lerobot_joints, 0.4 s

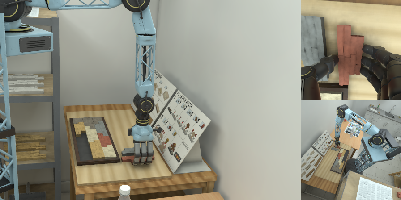R joints 45 78 0 100 -16 3 91, 460 -391 35, -1 0 -100, -50 -87 0, 50, tips 0 -40 175, 30 33 177, 0 34 178, -30 34 178. Torso joints 886. Camera -619 -1417 870, 69 63 -34, 69 -72 8
{"j1.pos": 44.6, "j2.pos": 77.7, "j3.pos": 0.5, "j4.pos": 99.8, "j5.pos": -15.5, "j6.pos": 2.9, "j7.pos": 90.8, "grip.pos": 33, "thumb_x.pos": 0.0, "thumb_y.pos": -39.9, "thumb_z.pos": 175.2, "index_x.pos": 30.3, "index_y.pos": 33.5, "index_z.pos": 177.3, "middle_x.pos": 0.0, "middle_y.pos": 33.5, "middle_z.pos": 177.6, "ring_x.pos": -30.3, "ring_y.pos": 33.8, "ring_z.pos": 177.6, "t1.pos": 886.2}

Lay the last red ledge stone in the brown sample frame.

{"j1.pos": 44.8, "j2.pos": 75.9, "j3.pos": 0.7, "j4.pos": 101.5, "j5.pos": -15.3, "j6.pos": 3.0, "j7.pos": 90.5, "grip.pos": 22, "thumb_x.pos": 0.0, "thumb_y.pos": -16.9, "thumb_z.pos": 169.0, "index_x.pos": 30.3, "index_y.pos": 19.8, "index_z.pos": 173.5, "middle_x.pos": 0.0, "middle_y.pos": 18.8, "middle_z.pos": 173.8, "ring_x.pos": -30.3, "ring_y.pos": 20.1, "ring_z.pos": 173.8, "t1.pos": 886.4}
